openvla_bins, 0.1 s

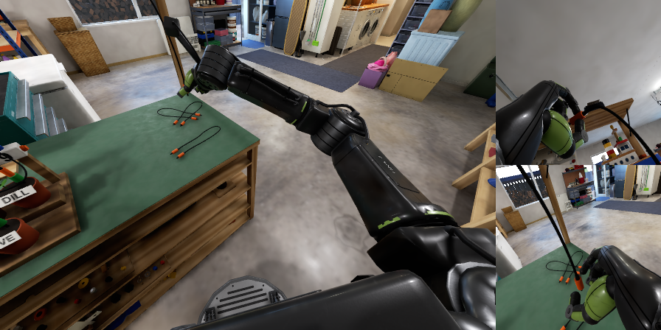R -196 -235 510, -74 26 62, 21 -79 58, 19, tips 17 23 106, 17 71 108, 6 44 74, -10 40 66, -22 39 60. L -279 -542 166, -20 -72 66, 0 67 74, 1, tips 18 -35 106, 20 -57 107, 6 -45 62, -10 -43 56, -22 -42 51. Base. Camera 491, 0 -67 -74

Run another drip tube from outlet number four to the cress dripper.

128 128 128 128 128 128 47 128 130 127 128 126 128 128 128 128 128 128 128 128 128 128 128 128 128 128 128 128 1 128 128 128 128 128 128 128 128 128 128 128 128 128 128 128 128 128 128
